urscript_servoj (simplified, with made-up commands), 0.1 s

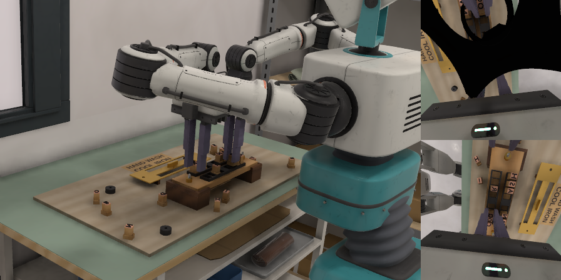R joints 104 13 -103 100 102 -78 -11, 398 -2 97, 0 0 -100, 100 8 0, 15. L joints 103 43 -98 118 99 -86 -11, 386 155 117, 0 0 -100, -100 -8 0, 27. Torso joints 358. Base. Camera -451 1110 615, 61 -73 -32, -75 -66 8
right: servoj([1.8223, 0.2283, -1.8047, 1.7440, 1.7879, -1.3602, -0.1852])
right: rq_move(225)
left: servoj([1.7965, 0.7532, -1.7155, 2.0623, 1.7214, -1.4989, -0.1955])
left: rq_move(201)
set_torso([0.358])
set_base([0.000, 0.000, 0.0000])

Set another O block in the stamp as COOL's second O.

right: servoj([1.8134, 0.2275, -1.8107, 1.7467, 1.7775, -1.3522, -0.1812])
right: rq_move(239)
